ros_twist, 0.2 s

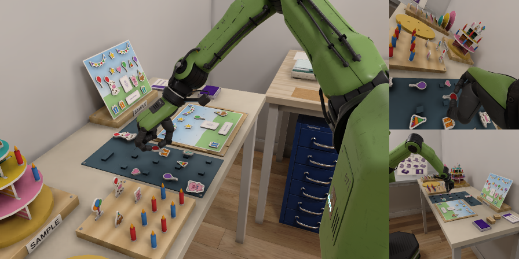R 506 -319 42, 6 -2 -100, 76 65 4, 8, tips 18 30 107, 18 62 109, 6 44 64, -10 42 57. Base. Camera 230 346 522, 21 -84 -51, -97 -24 -1

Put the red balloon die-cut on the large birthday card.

twist: {linear: {x: 0.001, y: -0.001, z: -0.008}, angular: {x: 0.00, y: 0.00, z: 0.00}}
gripper: {position: 0.000}
thumb: {thumb_x: 0.000, thumb_y: 0.000, thumb_z: 0.000}
index: {index_x: 0.000, index_y: 0.000, index_z: 0.000}
middle: {middle_x: 0.000, middle_y: 0.000, middle_z: 0.000}
ring: {ring_x: 0.000, ring_y: 0.000, ring_z: 0.000}
cmd_vel: {linear: {x: 0.000, y: 0.000}, angular: {z: 0.00}}
